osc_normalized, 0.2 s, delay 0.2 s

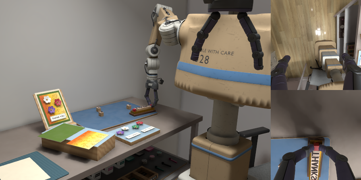R -107 -512 48, 0 0 -100, 9 100 0, 7, tips 0 -11 144, 0 13 145. L 440 213 436, 0 0 -100, 0 -100 0, 126, tips 0 75 146, 0 -74 147. Base. Camera 975 509 511, -66 -71 -25, -73 68 2

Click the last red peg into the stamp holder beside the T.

[0.000, 0.004, -0.025, 0.000, 0.000, 0.000, 1.00, 0.000, 0.000, 0.000, 0.000, 0.000, 0.000, 0.001, 0.006, -0.001, 0.000, 0.000, 0.000, -1.00, 0.000, 0.000, 0.000, 0.000, 0.000, 0.000, 0.000, 0.000, 0.000]
